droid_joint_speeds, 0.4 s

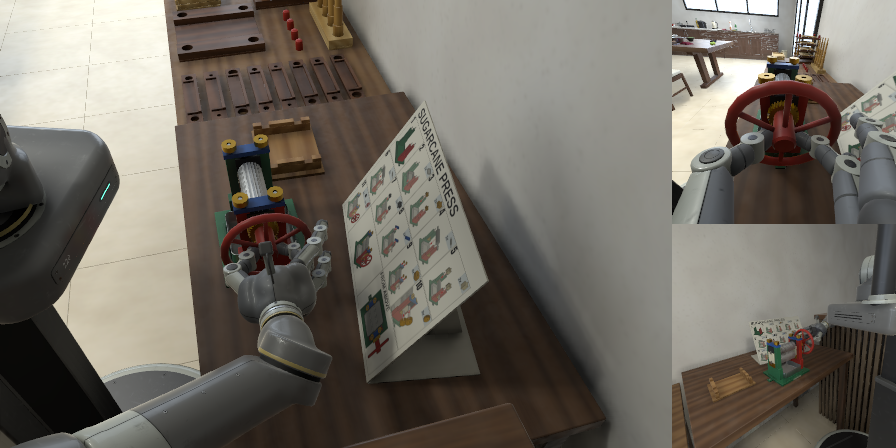R joints 71 92 56 119 -36 58 -38, 371 147 149, -28 90 -32, 95 30 1, 25, tips 0 -25 175, 30 95 177, 0 23 177, -30 95 176. Torso joints 884. Base. Camera 532 -428 845, -6 68 -73, 100 9 0

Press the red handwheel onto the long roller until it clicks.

[-0.02, 0.01, 0.00, 0.00, 0.00, -0.01, 0.00, 0.82, 0.000, -0.075, 0.030, 0.000, 0.000, 0.000, 0.000, 0.110, 0.055, 0.000, 0.000, 0.000, 0.000, 0.000, 0.000, -0.004]
